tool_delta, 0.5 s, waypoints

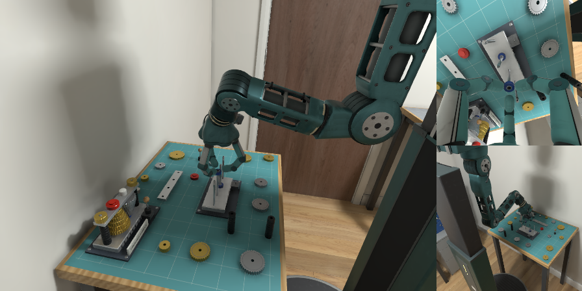R 8 358 536, 0 100 0, 40 -1 -92, 23, tips 0 -20 136, 17 10 136, -17 10 136. Base. Camera 461, 1 47 88, 100 -3 0

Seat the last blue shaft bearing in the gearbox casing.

R499499494501500500492t500505500i496498500m504497500 B500500500
